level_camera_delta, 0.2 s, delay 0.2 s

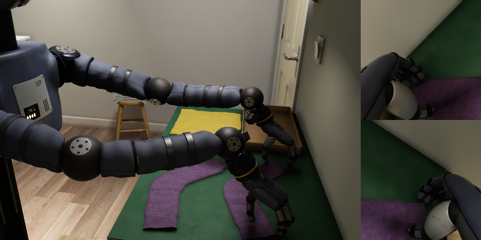R 210 529 636, -1 100 1, 94 2 -35, 48, tips 15 15 124, 21 78 125, 4 79 125, -12 79 122, -27 81 110. L 310 529 913, -2 100 1, -93 -2 36, 48, tips 15 -16 125, 21 -78 126, 4 -79 126, -12 -79 122, -27 -82 110. Base. Camera 1360, 0 39 92, 100 -1 0

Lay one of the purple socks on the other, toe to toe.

R500514500500500500501t500501500i500499500m500500500r500500500l500501500 L500514500500500500500t500500500i500500500m500500500r500500500l500500500
